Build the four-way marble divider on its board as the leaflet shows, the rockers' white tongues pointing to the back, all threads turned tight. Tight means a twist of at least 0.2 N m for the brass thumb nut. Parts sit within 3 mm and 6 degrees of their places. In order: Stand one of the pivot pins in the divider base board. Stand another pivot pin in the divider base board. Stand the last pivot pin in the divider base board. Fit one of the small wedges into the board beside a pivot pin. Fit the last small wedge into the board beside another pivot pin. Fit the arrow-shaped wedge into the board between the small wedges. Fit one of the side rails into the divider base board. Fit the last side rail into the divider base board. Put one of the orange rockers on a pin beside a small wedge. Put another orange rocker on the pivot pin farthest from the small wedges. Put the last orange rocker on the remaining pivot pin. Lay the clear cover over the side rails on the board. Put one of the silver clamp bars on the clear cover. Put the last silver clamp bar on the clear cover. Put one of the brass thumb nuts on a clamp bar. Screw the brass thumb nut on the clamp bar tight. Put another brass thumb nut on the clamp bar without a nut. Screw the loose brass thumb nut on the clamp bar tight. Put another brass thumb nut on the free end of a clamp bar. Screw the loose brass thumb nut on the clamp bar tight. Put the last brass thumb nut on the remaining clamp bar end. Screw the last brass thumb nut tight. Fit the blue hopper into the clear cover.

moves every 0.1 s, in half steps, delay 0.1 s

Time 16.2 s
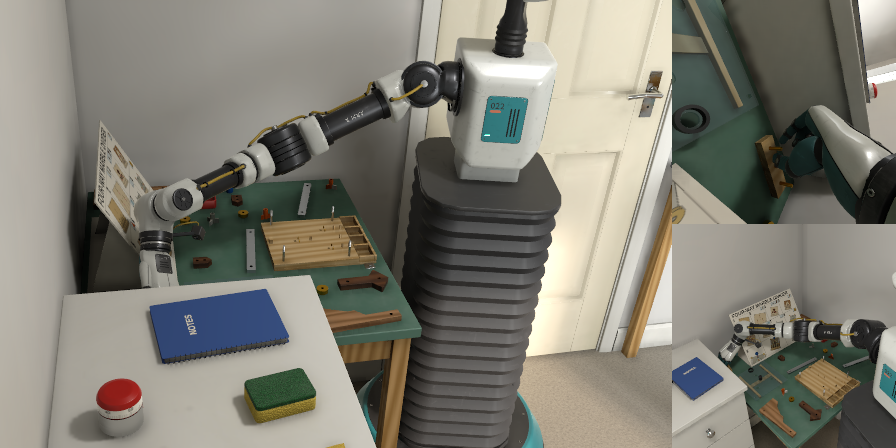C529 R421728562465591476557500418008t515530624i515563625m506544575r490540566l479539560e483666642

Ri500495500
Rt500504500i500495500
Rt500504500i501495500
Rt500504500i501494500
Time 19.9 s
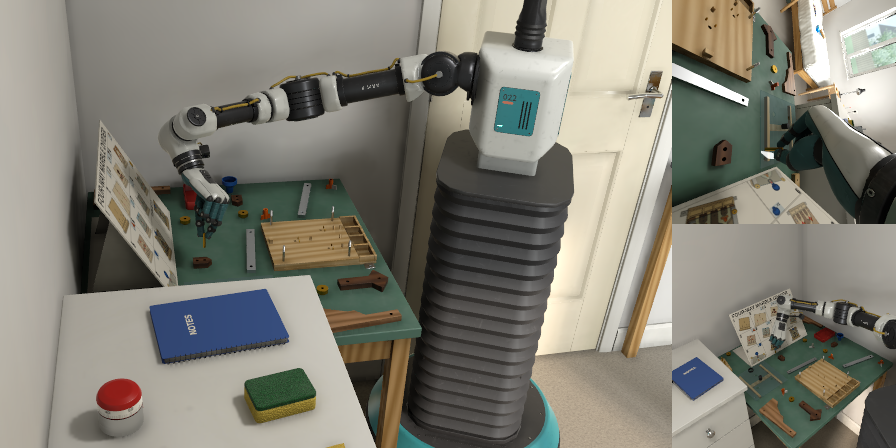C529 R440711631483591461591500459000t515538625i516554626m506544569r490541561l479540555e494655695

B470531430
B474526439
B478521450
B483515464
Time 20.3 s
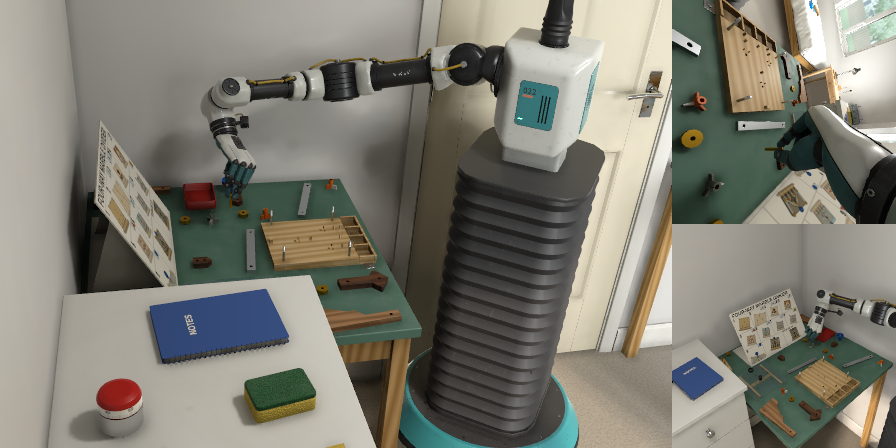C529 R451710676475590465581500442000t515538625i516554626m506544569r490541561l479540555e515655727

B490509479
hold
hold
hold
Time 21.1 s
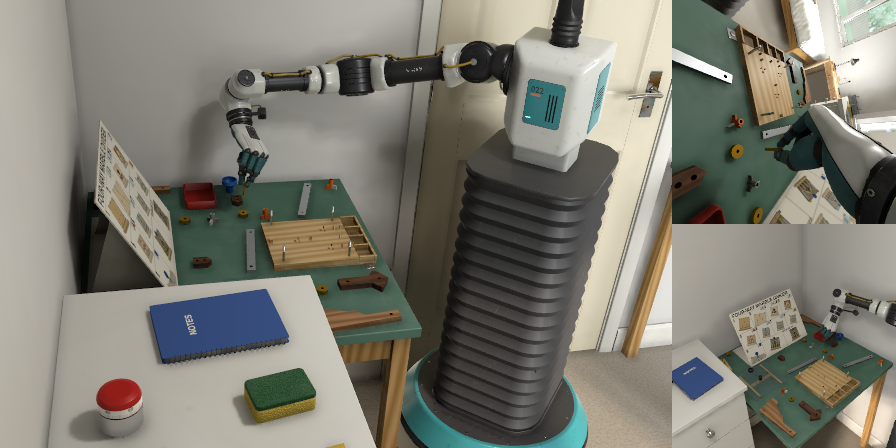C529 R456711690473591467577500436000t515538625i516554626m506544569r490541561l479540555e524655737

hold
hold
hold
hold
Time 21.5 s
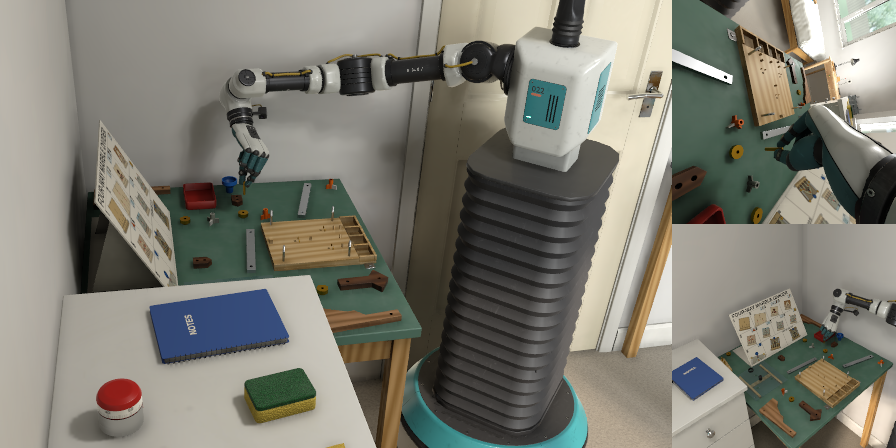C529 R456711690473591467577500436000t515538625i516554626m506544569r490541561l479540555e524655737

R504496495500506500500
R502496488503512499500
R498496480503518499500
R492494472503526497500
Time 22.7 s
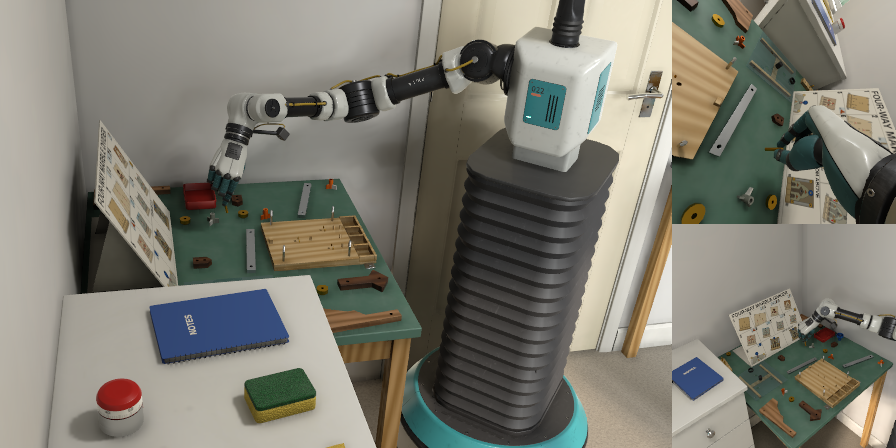C529 R446711663475597503491500400000t515538625i516554626m506544569r490541561l479540555e526668728

R561494493498562493500
R568496499496560492500
R570498500492562491500
R570496500492564491500
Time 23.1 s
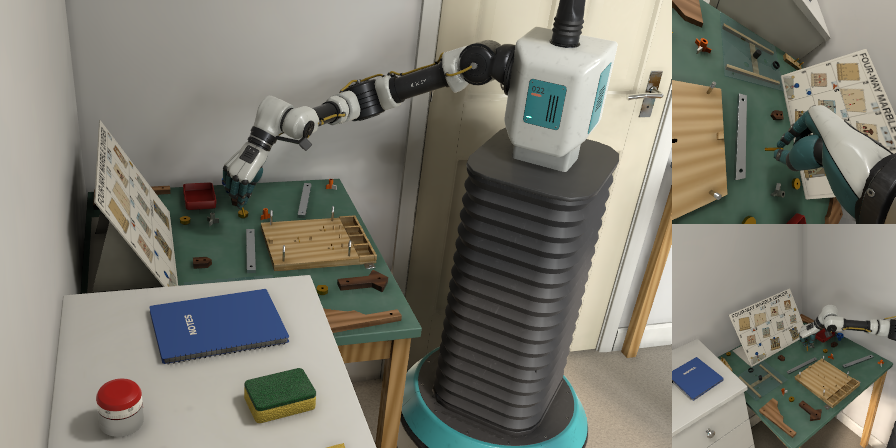C529 R458711661483598510450500413000t515538625i516554626m506544569r490541561l479540555e530670736

R573496501490570491500
R580498501490574491500
R585500503489580490500
R592500503486586491500
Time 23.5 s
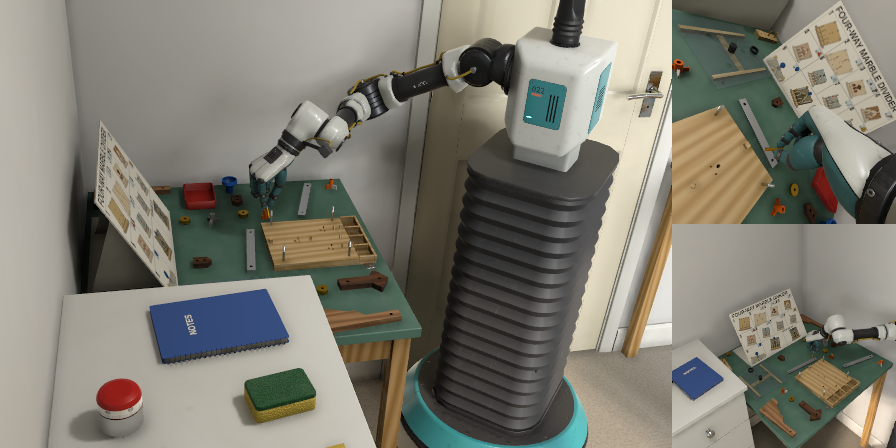C529 R473711662493599509416499446000t515538625i516554626m506544569r490541561l479540555e534672742

R581516503487576494500
R566540503491560495500
R542558501497536497500
R520558498
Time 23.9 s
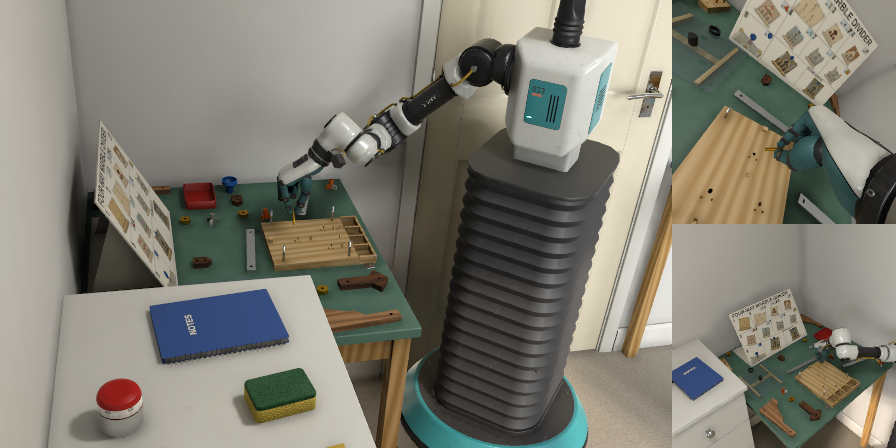C529 R488716662499600501400500491000t515538625i516554626m506544569r490541561l479540555e546691734

R504540499
R502518501
hold
R503496499500500500500
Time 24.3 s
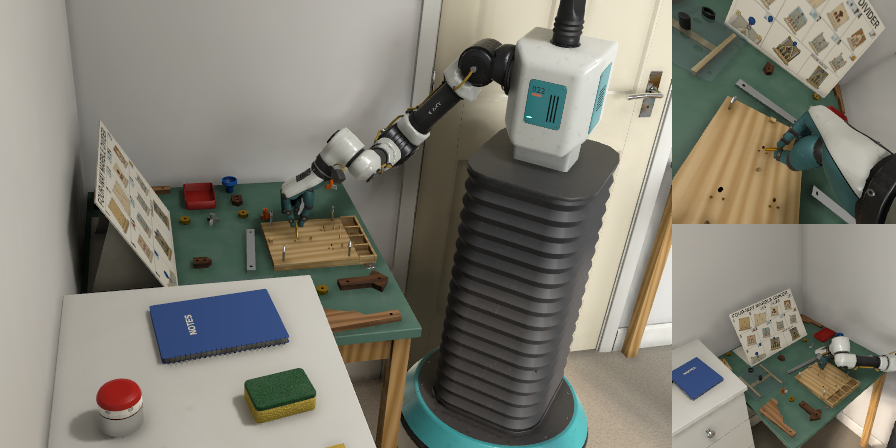C529 R489723662500600502400500494000t515538625i516554626m506544569r490541561l479540555e553699730

hold
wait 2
R499498497
hold
R499498497
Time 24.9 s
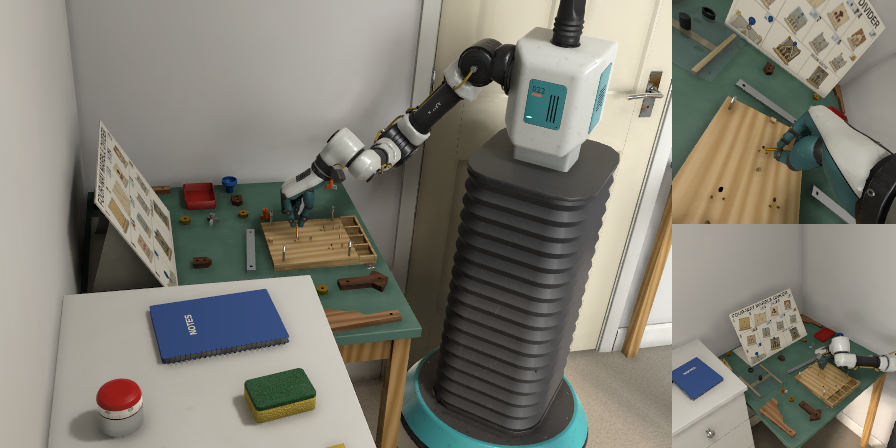C529 R489723662500600502400500494000t515538625i516554626m506544569r490541561l479540555e553699729

hold
hold
hold
R500504500
R497510501
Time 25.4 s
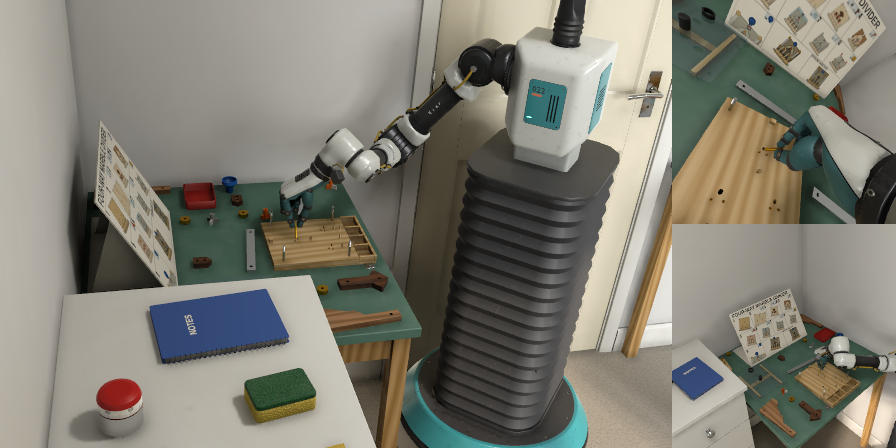C529 R488723662500600502400500494000t515538625i516554626m506544569r490541561l479540555e553699729

R497510501
R500504500
R502502501
R503502499
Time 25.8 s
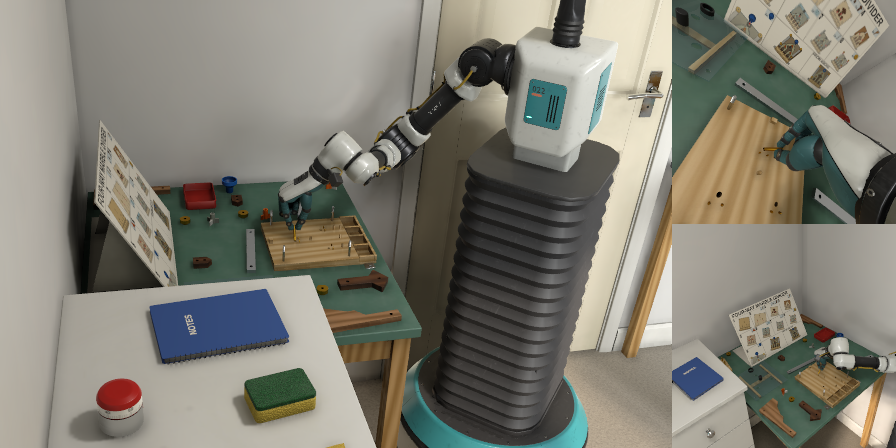C529 R488725662500600502400500494000t515538625i516554626m506544569r490541561l479540555e554699729

hold
R501498496
R502496492
R504494489
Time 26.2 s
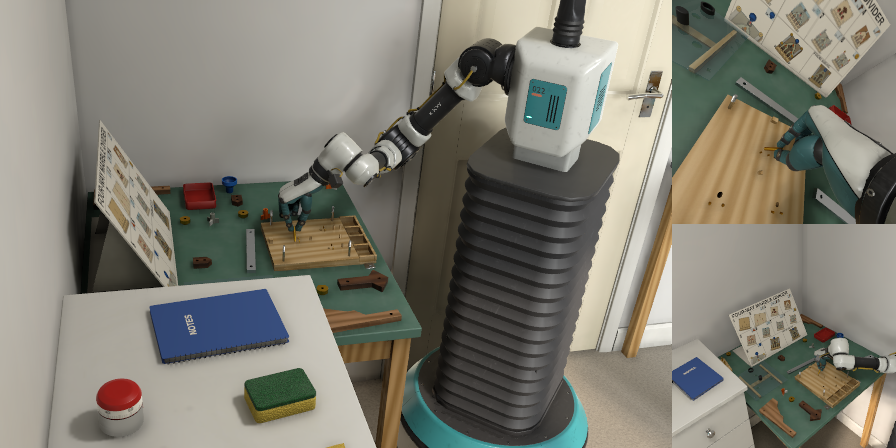C529 R488726662500600502400500494000t515538625i516554626m506544569r490541561l479540555e554699729

R504494487
R504496489
R503498490
R502498492
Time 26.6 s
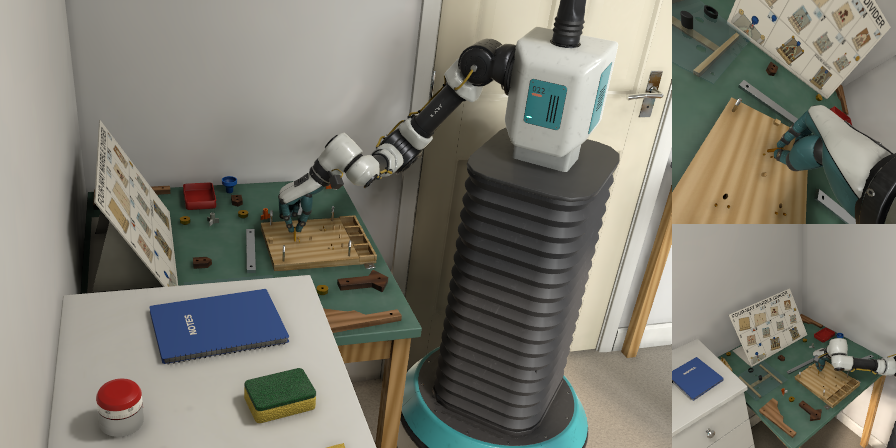C529 R488726660500600502400500494000t515538625i516554626m506544569r490541561l479540555e555701725

hold
R503500499
hold
hold
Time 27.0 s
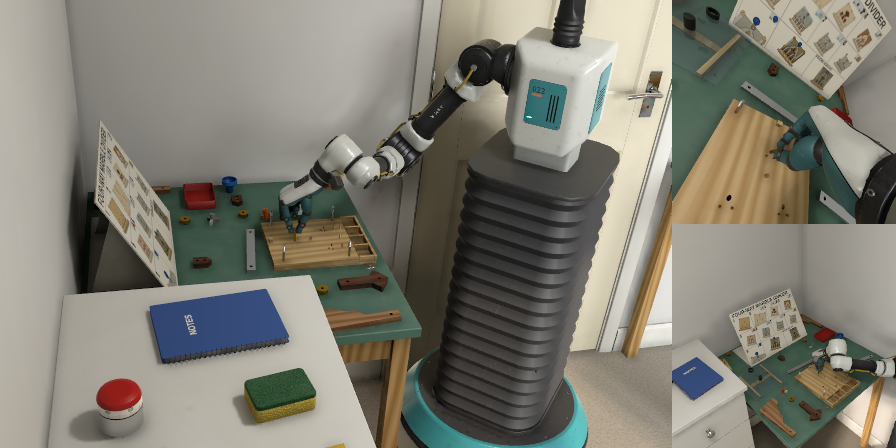C529 R488726659500600502400500494000t515538625i516554626m506544569r490541561l479540555e556702724

hold
R504500499
R504502499
R504506499
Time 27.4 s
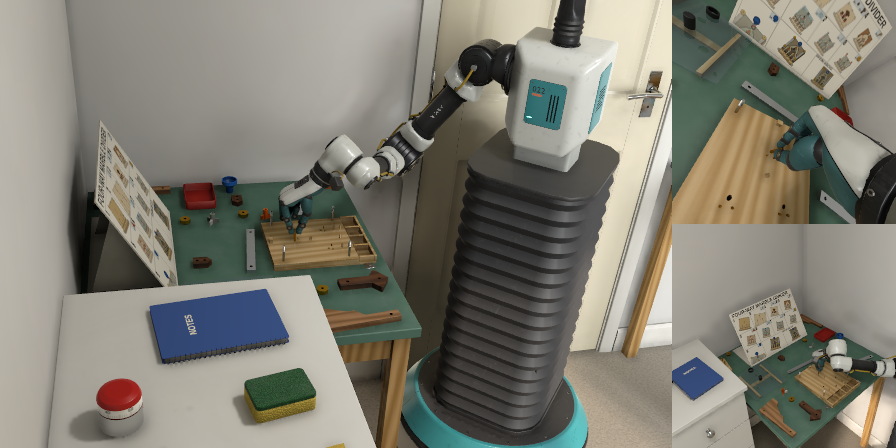C529 R488726659500600502400500494000t515538625i516554626m506544569r490541561l479540555e556702724

R502506501
hold
hold
hold
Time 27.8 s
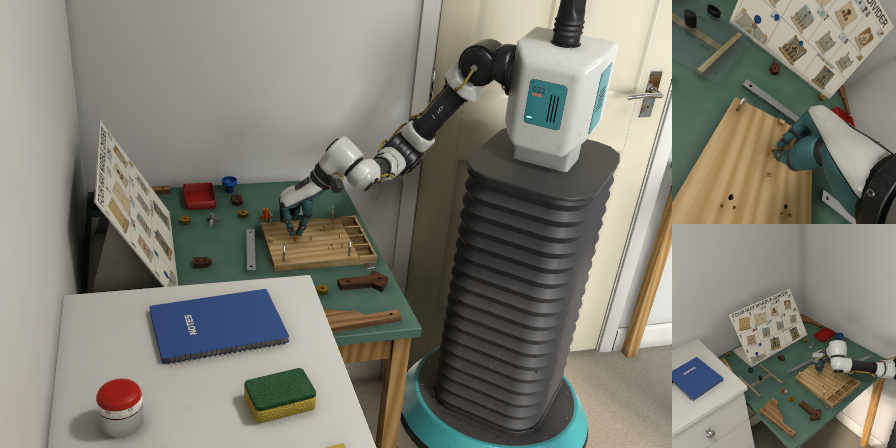C529 R488727659500600502400500494000t515538625i516554626m506544569r490541561l479540555e557702724

Rt500503499i500497499
R502498501t499500500i500499500
Rt500498500i500502500
Rt500496500i499504500
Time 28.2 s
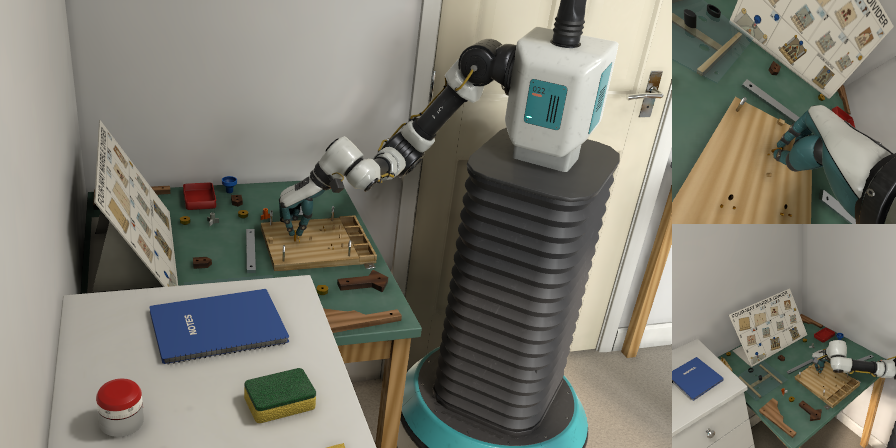C529 R488727659500600502400500494000t515537625i516555626m506544569r490541561l479540555e557702724

Rt500492500i498512500m500500501r500500501l500500501
Rt500493499i498515499m500500503r500500502l500500502
Rt500497499i499507498m500500504r500499503l500499503
Rt500501500i500500499r500499503
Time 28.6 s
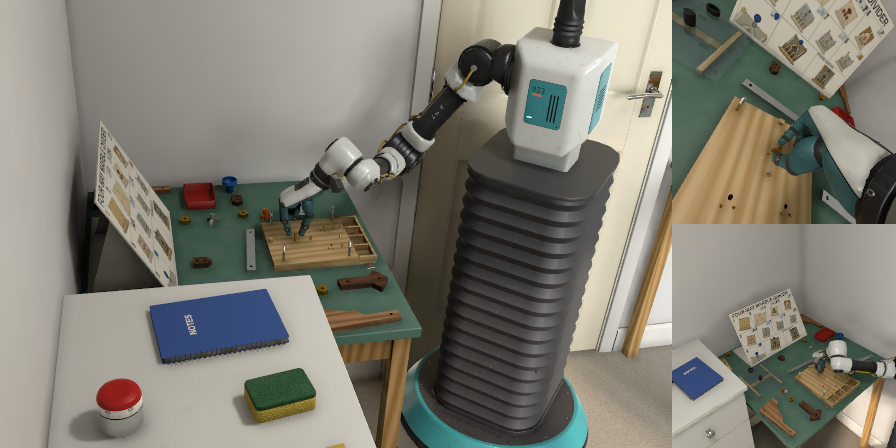C529 R488728659500600502400500494008t515530625i515563627m506544570r491541562l479540556e557702724

R503492499t500501500i500498500m500500502l500500502
R498464499r500500502l500500502
R489434503500496500500m500500501
R456434507500476500500
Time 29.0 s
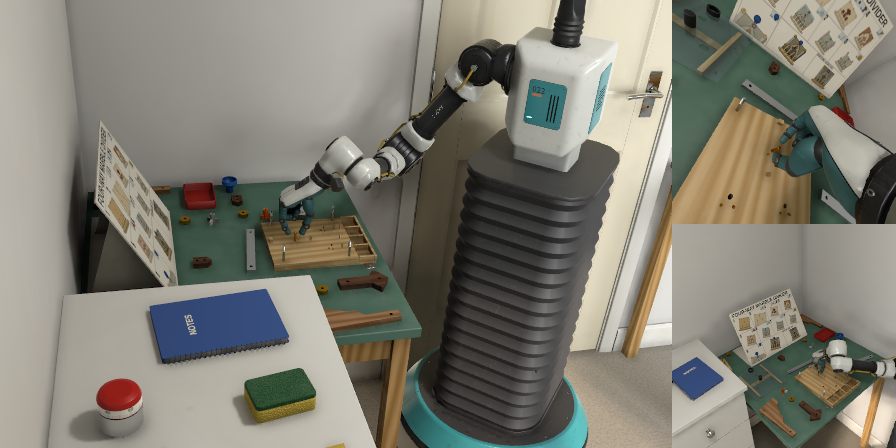C529 R488726659500600502400500494008t515530625i515564626m506544573r491540565l479539559e556702724

R422456514500452500500
R397480519500436500500
R391490519498432499500
R393494518498436499500
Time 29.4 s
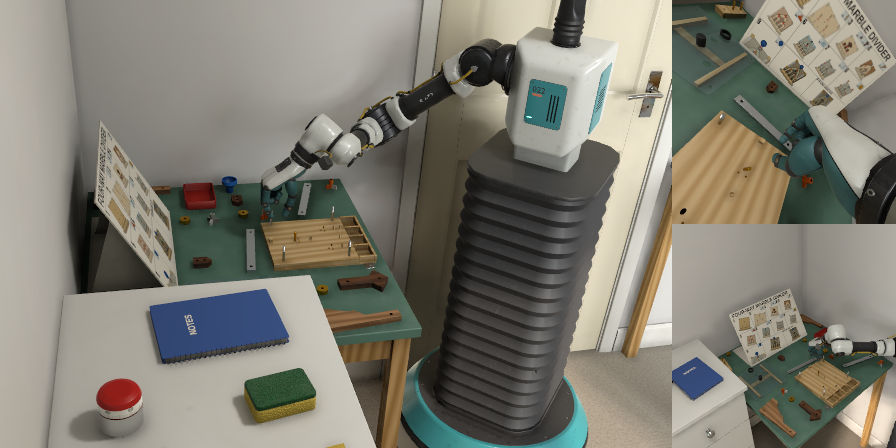C529 R475717661500600502405501468008t515530625i515564626m506543574r491540566l479539560e540684737

R402492517497442501500
R411494515497448501500
R419496516499452502500
R427496518499456502500
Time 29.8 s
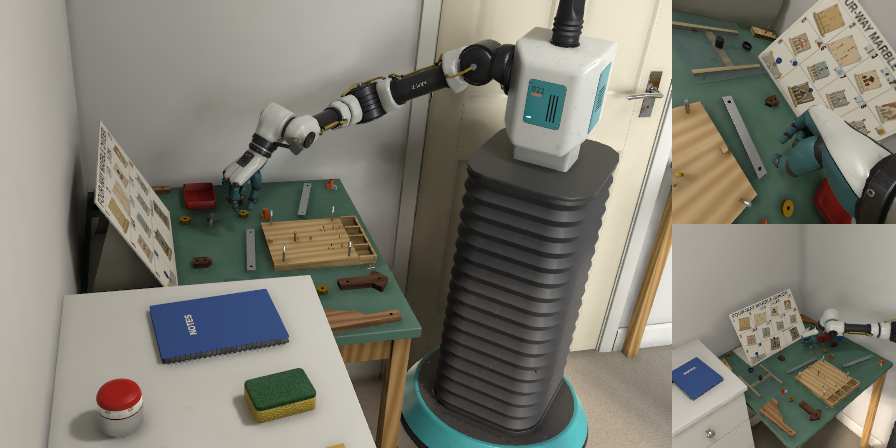C529 R455716665500600502426501432008t515530625i515564626m506543574r491540566l479539560e531672736

R435496525499454502500
R462496553499446502500
R494498584499438502500
R520494607499434502500
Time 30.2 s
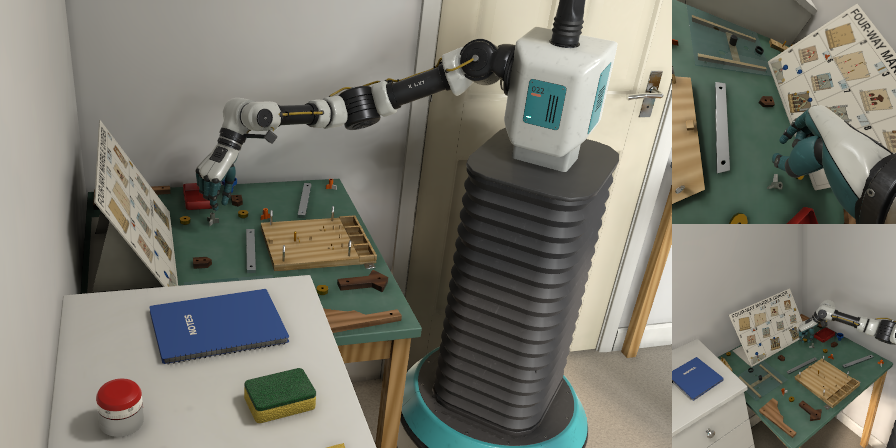C529 R442717670500600501452501412008t515530625i515564626m506544574r491540566l479539560e526670723

R536494609499434502500
R539494593500442500500
R537496575500454500500
R524496542500472500500
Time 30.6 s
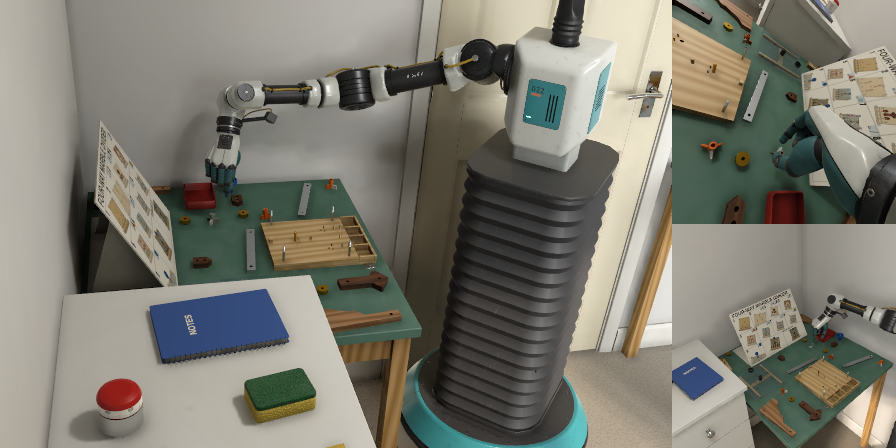C529 R446716691498600500494500400008t515530625i515564626m506544574r491540566l479539560e524661730

R515496518
hold
hold
hold
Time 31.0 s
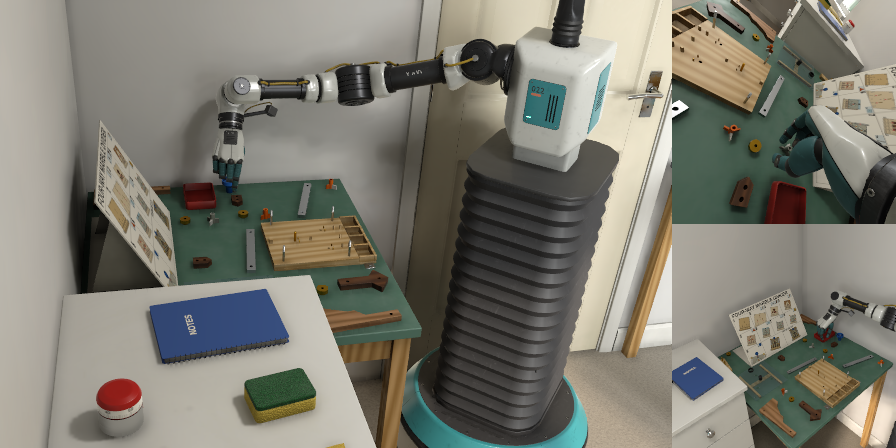C529 R449716696498600500506500400008t515530625i515564626m506544574r491540566l479539560e523659732

hold
R506496502500500500500
R510496503
hold
hold
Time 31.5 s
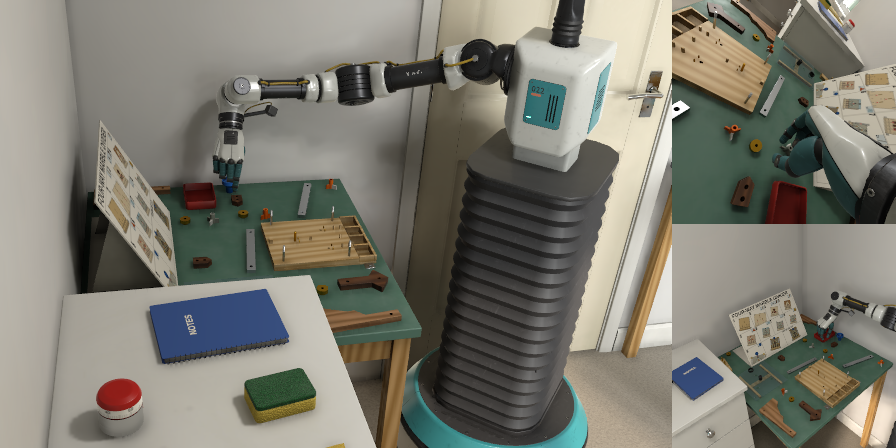C529 R449716696498600500506500400008t515530625i515564626m506544574r491540566l479539560e523659732

hold
hold
B503498506
B508493518
B515487533
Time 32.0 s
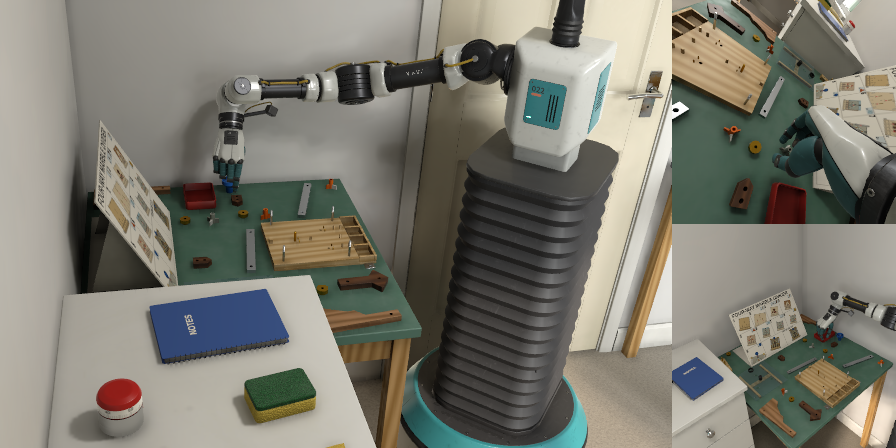C529 R449716694498600500507500400008t515530625i515564626m506544574r491540566l479539560e523659732

B522482547
B529478559
B533475568
B536473573
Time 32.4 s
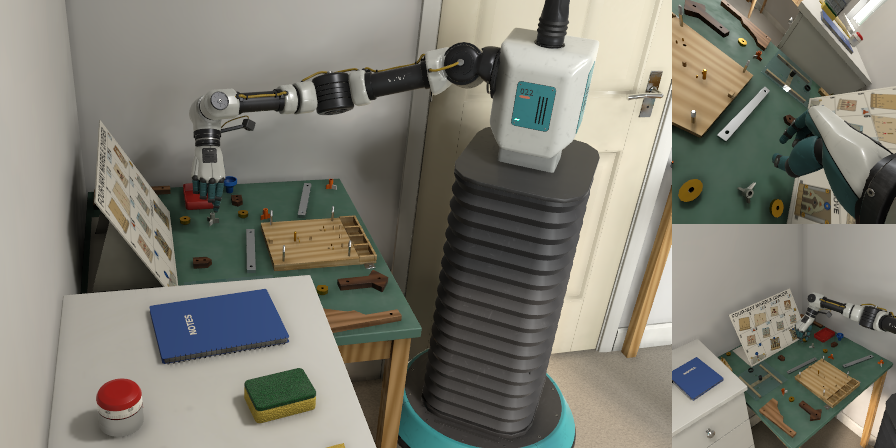C529 R438716662498600499521500402008t515530625i515564626m506544574r491540566l479539560e509659712

B537472576
B537472576
B534475571
B530477563
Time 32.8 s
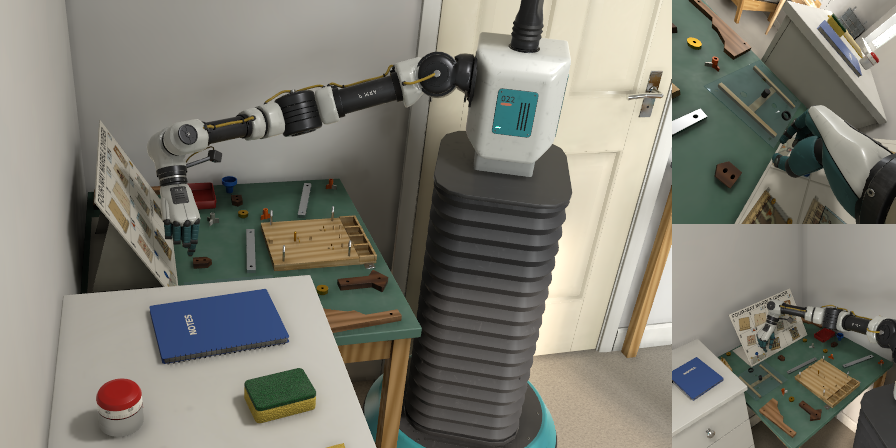C529 R431717611499600499542500409008t515530625i515564626m506544574r491540566l479539560e489659677

B525480553
B519485540
B512491525
B505496510
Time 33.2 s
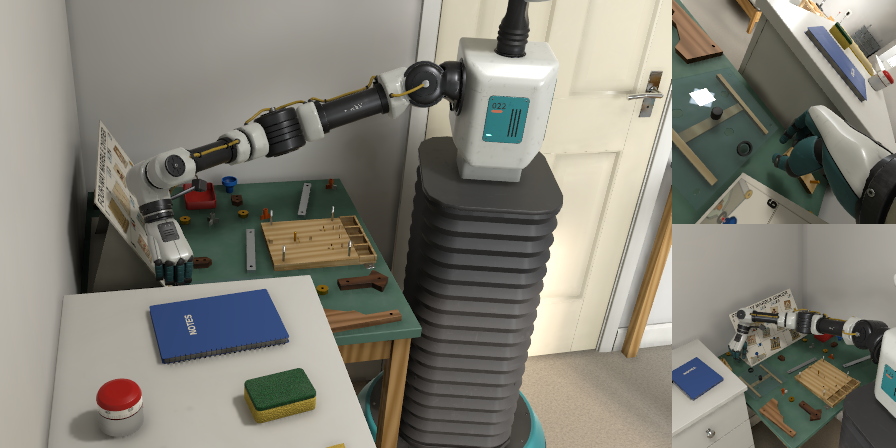C529 R433717577499600499554500416008t515530625i515564626m506544574r491540566l479539560e480658649

R510492509
hold
hold
hold
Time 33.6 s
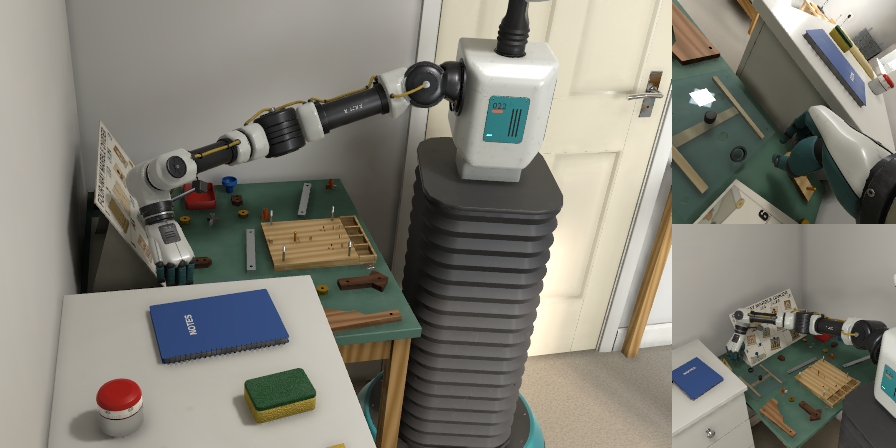C529 R433716576498600499555500416008t515530625i515564626m506544574r491540566l479539560e479658645

hold
hold
hold
hold
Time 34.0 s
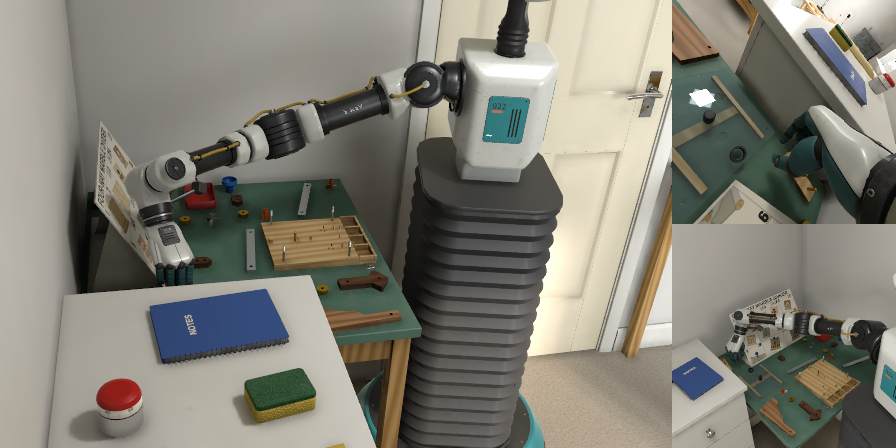C529 R433717576499600499555500416008t515530625i515564626m506544574r491540566l479539560e480659645

R478498484491512514500
R449502462484526530500
R430504450480536542500
R427504447479538544500
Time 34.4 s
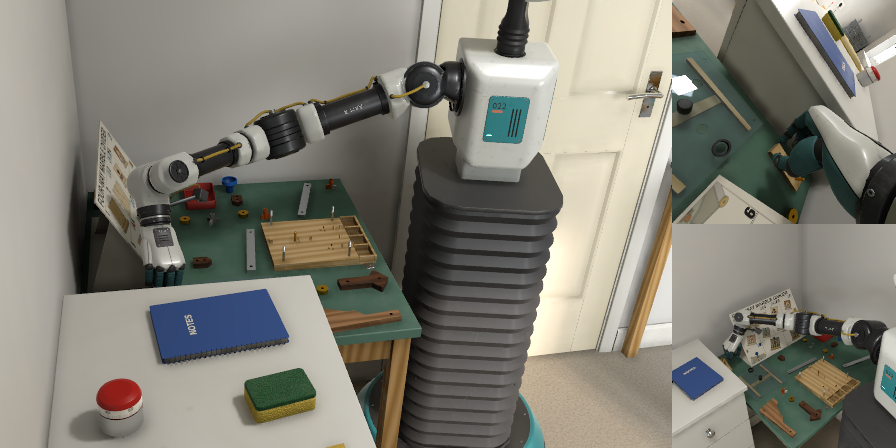C529 R426717571486599494545501411008t515530625i515564626m506544574r491540566l479539560e480659646

R436504452483532541500
R454502462488524532500
R475498479494514519500
R492496493497506510500
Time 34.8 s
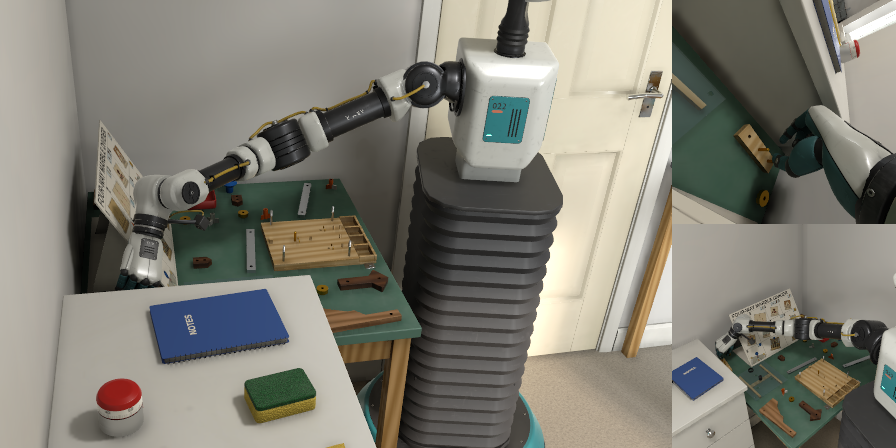C529 R413718562461592489527500404008t515530625i515564626m506544574r491540566l479539560e482664643

hold
hold
hold
hold
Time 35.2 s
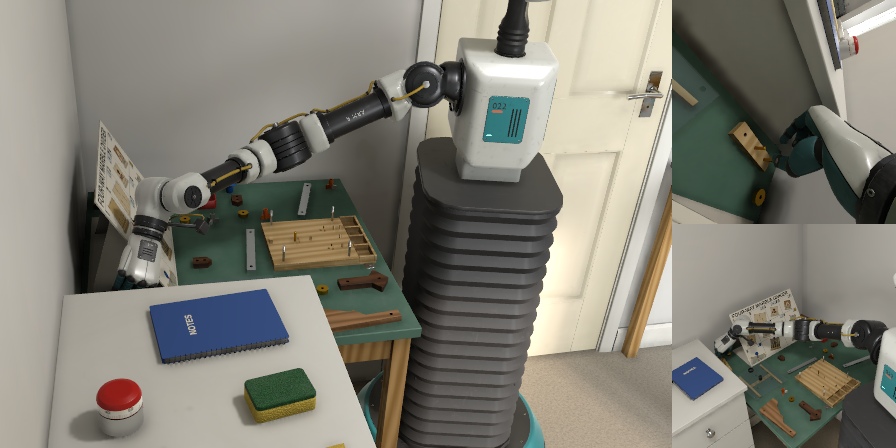C529 R412718561459591489525500403008t515530625i515564626m506544574r491540566l479539560e483665643

R504494501
hold
R504494501
hold
hold
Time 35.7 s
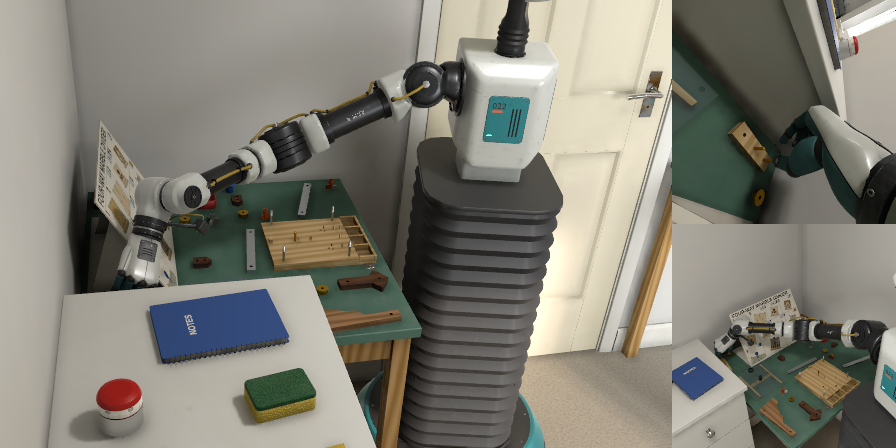C529 R412718561459591489526500403008t515530625i515564626m506544574r491540566l479539560e483665643

hold
R503518503
R503542503
R504550501
R504538501
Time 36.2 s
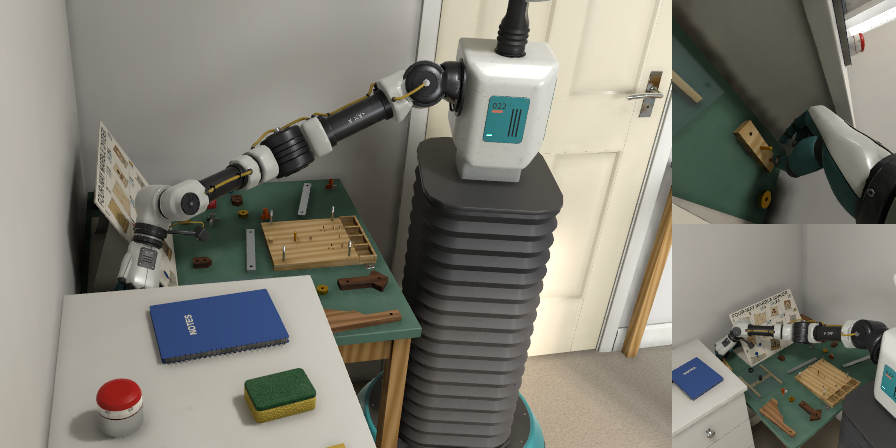C529 R412724561459591489525500403008t515530625i515564626m506544574r491540566l479539560e484667640

R505518504
hold
R505494504
hold
